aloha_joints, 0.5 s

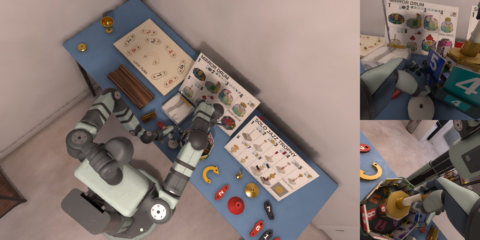R joints 114 -6 19 60 70 -89 132, 474 -157 199, -1 1 -100, -100 8 1, 14, tips 10 26 104, 20 52 106, 6 54 105, -8 36 47. L joints 73 20 45 106 -38 53 -34, 454 -55 55, 21 -79 -57, -97 -25 0, 36, tips 13 -15 105, 20 -64 105, 5 -64 105, -8 -34 55. Torso joints 764. Base. Camera 20 -217 1586, 32 13 -94, 59 -80 9
[1.277, 0.349, 0.780, 1.846, -0.658, 0.917, -0.592, 0.45, 0.013, -0.015, 0.105, 0.020, -0.064, 0.105, 0.005, -0.064, 0.105, -0.008, -0.034, 0.055, 1.982, -0.113, 0.328, 1.039, 1.229, -1.556, 2.311, 0.18, 0.010, 0.026, 0.104, 0.020, 0.052, 0.106, 0.006, 0.054, 0.105, -0.008, 0.036, 0.047, 0.764, 0.000, 0.000, 0.000]

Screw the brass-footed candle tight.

[1.275, 0.346, 0.782, 1.843, -0.658, 0.919, -0.591, 0.46, 0.015, -0.014, 0.104, 0.020, -0.063, 0.105, 0.005, -0.064, 0.105, -0.008, -0.034, 0.056, 2.038, -0.212, 0.245, 1.133, 1.085, -1.505, 2.169, 0.23, 0.010, 0.023, 0.104, 0.020, 0.055, 0.106, 0.006, 0.055, 0.105, -0.008, 0.036, 0.047, 0.764, 0.000, 0.000, 0.000]
